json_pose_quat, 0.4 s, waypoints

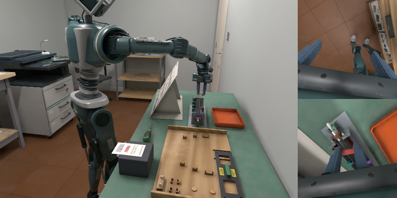R 552 -386 113, -1 -1 -100, 30 -96 0, 27. L 367 328 270, 0 0 -100, 0 -100 0, 110. Base. Camera -459 -1138 532, 58 73 -35, 78 -62 -1
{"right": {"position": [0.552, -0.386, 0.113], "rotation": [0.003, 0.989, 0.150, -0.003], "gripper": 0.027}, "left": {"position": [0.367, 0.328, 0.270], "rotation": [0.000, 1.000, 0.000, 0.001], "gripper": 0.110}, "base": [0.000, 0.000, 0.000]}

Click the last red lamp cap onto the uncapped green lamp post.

{"right": {"position": [0.584, -0.343, 0.098], "rotation": [0.001, 0.948, 0.317, -0.002], "gripper": 0.000}}
